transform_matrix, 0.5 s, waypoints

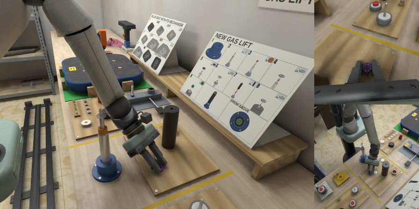R 533 -194 787, 38 -64 -67, -86 -50 0, 23. Camera 314 -577 1257, 40 77 -50, 90 -44 4
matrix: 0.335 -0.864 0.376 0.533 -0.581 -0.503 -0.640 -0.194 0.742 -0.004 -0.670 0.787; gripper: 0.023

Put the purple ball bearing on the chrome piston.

matrix: 0.332 -0.866 0.373 0.528 -0.582 -0.500 -0.642 -0.183 0.742 -0.004 -0.670 0.830; gripper: 0.000
